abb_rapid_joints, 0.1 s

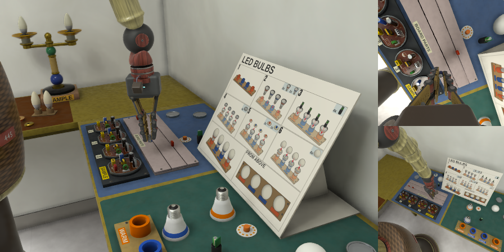R joints -28 34 44 86 0 15 -67, 485 238 864, 1 0 -100, 100 8 1, 10. Torso joints 408. Base. Camera 735 -705 1286, -13 91 -39, 99 11 -6
MoveAbsJ [-27.7,33.7,44.4,85.8,0.0,15.3,-67.1], vmax, fine, tool0;
g_MoveTo 9.6;
Set_torso [408.0];
Set_base [0.0,0.0,0.0];

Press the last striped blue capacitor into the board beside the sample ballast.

MoveAbsJ [-32.5,30.7,46.9,90.0,-1.1,11.8,-34.2], vmax, fine, tool0;
g_MoveTo 0.0;
Set_base [0.3,-0.1,0.0];
